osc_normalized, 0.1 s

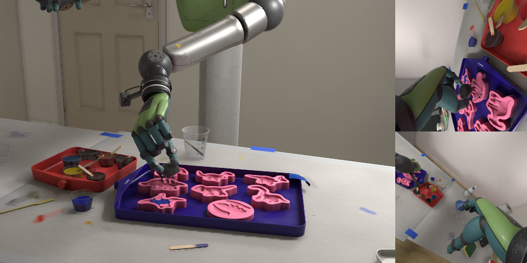R 573 -165 345, 0 0 -100, 98 20 0, 96, tips 15 -12 123, 21 106 124, 4 106 125, -13 107 122, -28 104 102. L 761 249 64, 2 56 -83, -100 2 -2, 22, tips 15 -21 125, 15 -72 125, 6 -44 67, -10 -42 59, -22 -41 54. Camera 1494 709 400, -84 -45 -30, -48 88 2

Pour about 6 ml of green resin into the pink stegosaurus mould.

[0.000, 0.000, 0.000, 0.000, 0.000, 0.000, -1.00, 0.000, 0.000, 0.000, 0.000, 0.000, 0.000, 0.000, 0.000, 0.000, 0.000, 0.000, 0.000, 0.000, 0.000, 0.000, 0.000, 0.000, 0.000, 0.000, 0.000, 0.000, 0.86, 0.000, 0.000, 0.000, 0.000, 0.000, 0.000, 0.000, 0.000, 0.000, 0.000, 0.000, 0.000, 0.000, 0.000, 0.000]
